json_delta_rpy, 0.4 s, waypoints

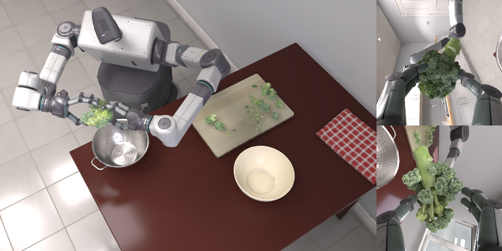R 703 104 390, -17 95 -24, -30 19 94, 86, tips 0 -52 146, 12 51 147, -12 51 147. L 679 153 370, -15 -98 -14, 12 12 -99, 57, tips 0 43 145, 12 -28 146, -12 -36 146. Camera 1453 614 1587, -54 -11 -83, -23 97 2

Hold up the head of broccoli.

{"right": {"position": {"x": -1.0, "y": 1.3, "z": -0.1}, "thumb": {"thumb_x": 0.0, "thumb_y": -0.1, "thumb_z": 0.2}, "index": {"index_x": 0.0, "index_y": 0.4, "index_z": 0.0}, "middle": {"middle_x": 0.0, "middle_y": 0.4, "middle_z": 0.0}}, "left": {"position": {"x": -0.4, "y": 0.0, "z": 0.6}, "rotation": {"roll": -0.1, "pitch": -0.1, "yaw": 0.0}, "grip": 0.34, "thumb": {"thumb_x": 0.0, "thumb_y": -35.4, "thumb_z": -9.0}, "index": {"index_x": 0.0, "index_y": 24.0, "index_z": -8.0}, "middle": {"middle_x": 0.0, "middle_y": 25.6, "middle_z": -6.1}}}
